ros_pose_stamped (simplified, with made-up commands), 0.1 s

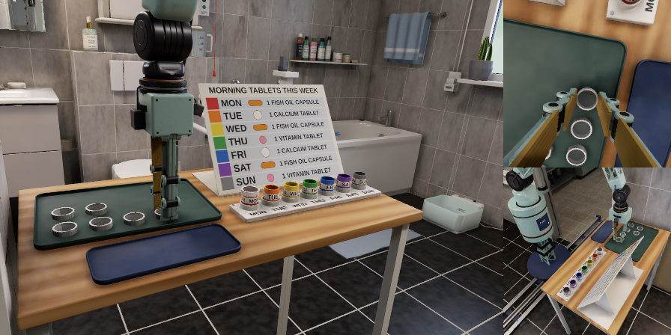R 763 128 31, 0 0 -100, -100 0 0, 41. Camera 52 356 356, 81 -50 -30, -51 -86 6
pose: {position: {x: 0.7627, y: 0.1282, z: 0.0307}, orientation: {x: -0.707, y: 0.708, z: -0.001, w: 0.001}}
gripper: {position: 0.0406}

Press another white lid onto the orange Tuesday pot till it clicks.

pose: {position: {x: 0.7619, y: 0.1248, z: 0.0508}, orientation: {x: -0.706, y: 0.708, z: 0.000, w: 0.000}}
gripper: {position: 0.0310}
